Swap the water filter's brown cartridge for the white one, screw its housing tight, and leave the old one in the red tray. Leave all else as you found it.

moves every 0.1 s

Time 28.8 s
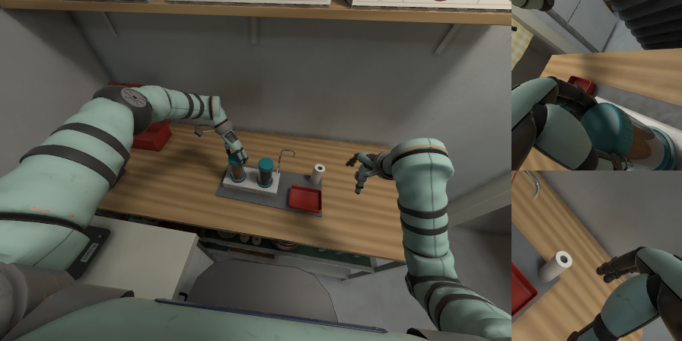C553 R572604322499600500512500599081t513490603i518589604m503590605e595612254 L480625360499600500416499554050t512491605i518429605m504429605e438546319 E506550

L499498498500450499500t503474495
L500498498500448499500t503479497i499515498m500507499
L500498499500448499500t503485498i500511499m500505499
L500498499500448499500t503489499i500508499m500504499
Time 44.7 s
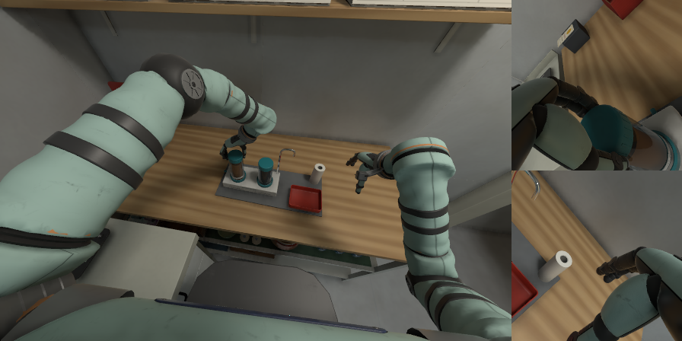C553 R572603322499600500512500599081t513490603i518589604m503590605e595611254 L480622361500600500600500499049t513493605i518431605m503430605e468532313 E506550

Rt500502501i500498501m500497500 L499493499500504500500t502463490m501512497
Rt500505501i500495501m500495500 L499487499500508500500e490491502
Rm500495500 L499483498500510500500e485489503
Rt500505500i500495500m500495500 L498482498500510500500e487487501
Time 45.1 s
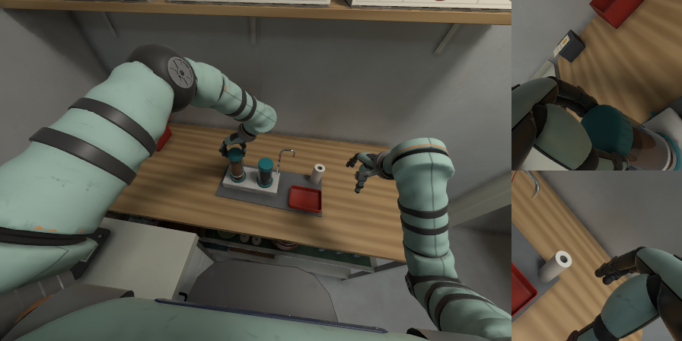C553 R572603322499600500511500599079t513494604i518584605m503585605e595612254 L480618361500600500599500489049t513492605i518431605m503430605e464529314 E506550

Rt500506501i500497501m500499500 L499482499500511500500e488487500
R497498499t500516502i500491502m500495501 L499482499500511500500e491485498
R487500499500499500500t500501500i500499500m500498500 L499482499500511500500
R475504500500497500500t500497499 L499483499499511500500
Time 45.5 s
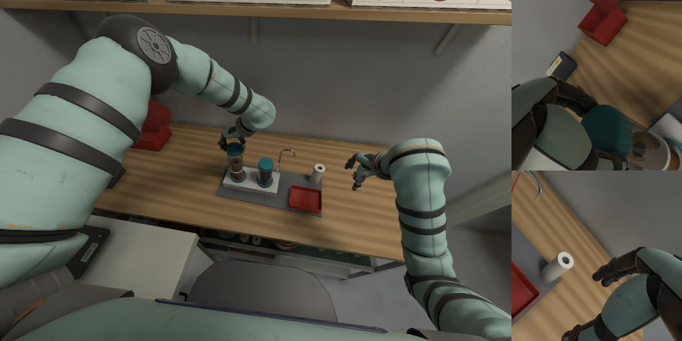C553 R571604322499600500511500599065t513503606i518579607m503582606e594612255 L480611361500600500597500474049t513492605i518431605m503430605e460521313 E506550

R463506501500496500500 L499481499500511500500
R453508500500495500500 L498482499500511500500
R449508500500494500500 L498482499500511500500
R448509501501494500500 L498482499500511500500
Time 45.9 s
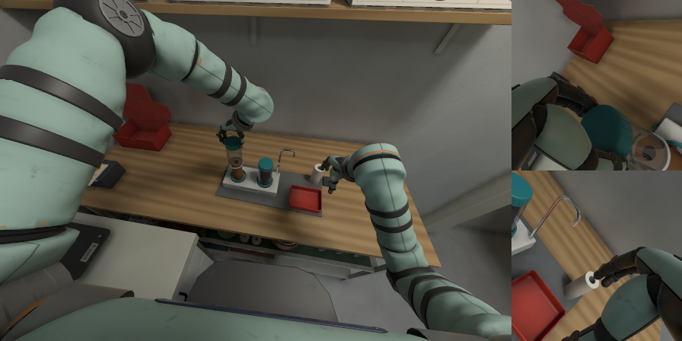C553 R552608323500600500504500600071t513497604i518581605m503581605e586614259 L480603361500600500590501456049t513492605i518431605m503430605e456514311 E506550

R448509501501494500500 L499483499500510499500
R449508500500494500500 L497484498500510499500
R449509500500494501500 L486487497500511500500
R448509501500493501500 L473490496500511500500
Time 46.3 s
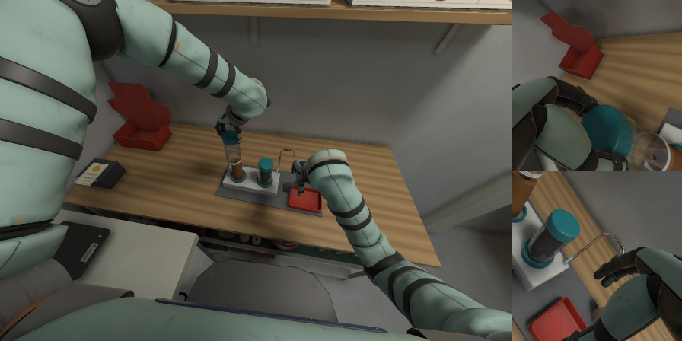C553 R529612324500600500495500600072t513497604i518581605m503581605e574615264 L477597360500600500581500442049t513492605i518431605m503430605e449508309 E506550

R448509504500493500500e488489522 L460494494500511500500
R449508508501494500500e496479531 L451498492499512500500
R453508515500495501500e495475535 L449499492499512500500e437504492
R456507522500496501500e492469538 L450499492500511500500e429515489
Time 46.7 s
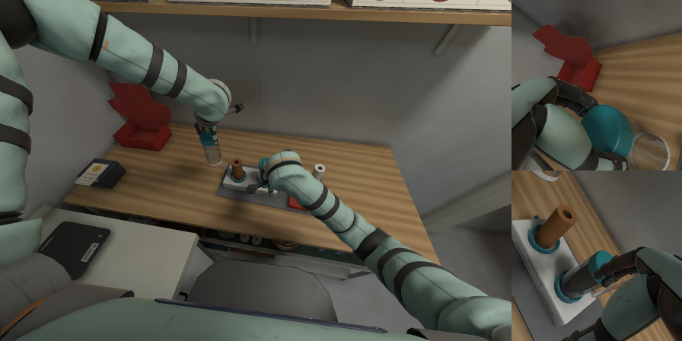C552 R509617328501600500487500599072t513497604i518581605m503581605e569608276 L461596358500600500571500429049t513492605i518431605m503430605e427506306 E506550

R460505529e490463540 L455499493500510500500e437517485
R465502535e482466533 L461498494500509501500e448516483
R471501539e475473523 L470498495500507501500e462513484
R474500540e472475518 L479498495500505500500
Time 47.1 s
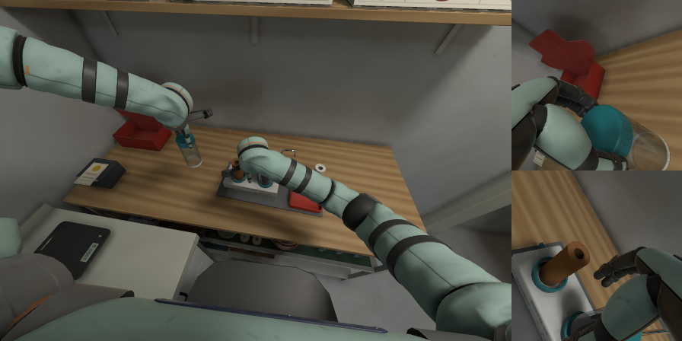C553 R491620344502600499484501599072t513497604i518581605m503581605e561594290 L441596356500600500559500419049t513492605i518431605m503430605e404512299 E506550

R478500537501500502500 L490498496
R482499531
R487499524
R491498517
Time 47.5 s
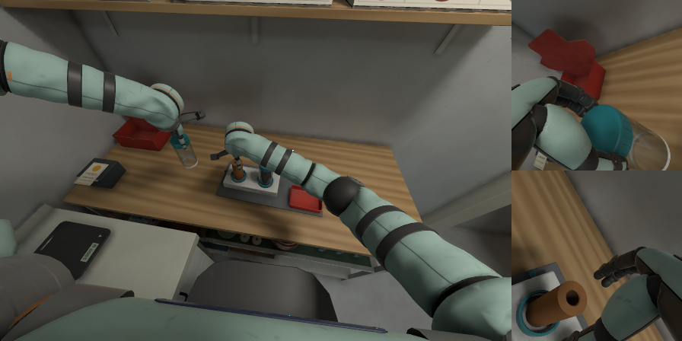C553 R482621358501600499484501599072t513497604i518581605m503581605e549585295 L438596355500600500557500418049t512492605i518431605m503430605e400513297 E506550

R496498509
hold
hold
hold
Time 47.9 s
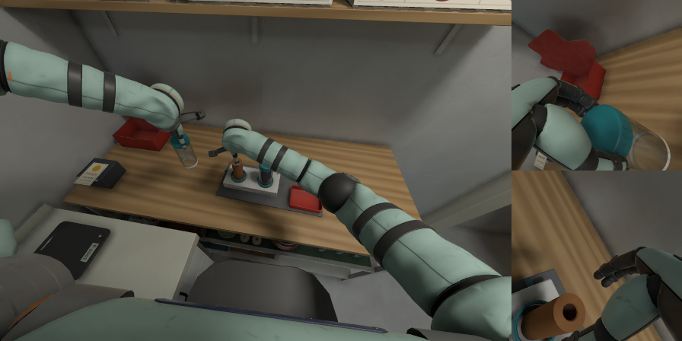C553 R481621360500600500484500599072t513497604i518581605m503581605e547583296 L438596355500600500557500418049t512492605i518431605m503430605e400513297 E506550

hold
hold
R501497498 L502498499
L503498499
